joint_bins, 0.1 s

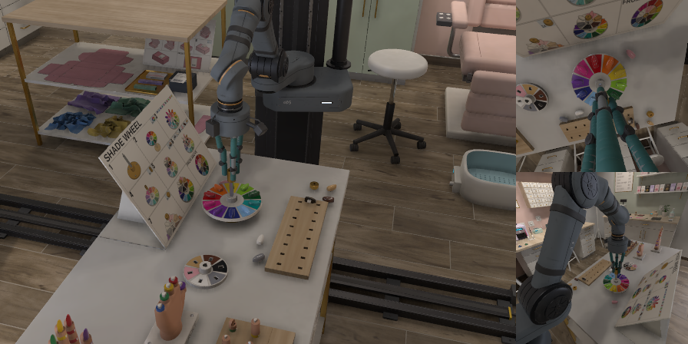R joints 35 -19 27 98 -18 65 42, 543 -196 141, 0 0 -100, -97 -25 0, 23. Torso joints 703. Base. Camera 1769 -139 985, -82 1 -57, 1 100 1

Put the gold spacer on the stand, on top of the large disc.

128 128 128 128 128 128 128 0 128 128 128 128
